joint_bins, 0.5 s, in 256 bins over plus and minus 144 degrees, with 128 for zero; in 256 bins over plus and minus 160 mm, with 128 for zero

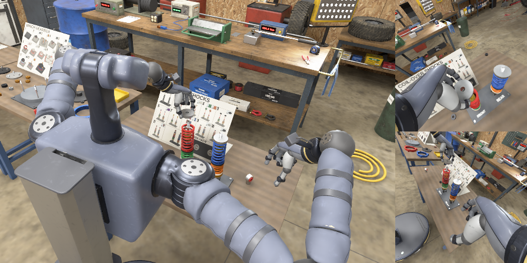R joints 85 121 -61 121 136 -82 -17, 261 -402 1122, -17 28 -94, 87 50 0, 48, tips 15 4 124, 15 90 125, 6 44 74, -10 40 66, -22 39 60. L joints 112 33 -98 114 80 -55 77, 488 -20 1083, -11 -32 -94, -95 32 0, 33, tips 15 -14 124, 15 -79 125, 6 -45 62, -10 -42 56, -22 -42 51. Torso joints 671. Base. Camera -372 -400 1687, 75 29 -60, 39 -92 5

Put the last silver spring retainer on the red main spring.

128 128 128 128 128 128 128 127 128 128 128 128 128 128 128 128 128 128 128 128 128 128 128 128 127 128 128 127 128 130 47 128 128 128 128 128 128 128 128 128 128 128 128 128 128 128 128 128 128 128
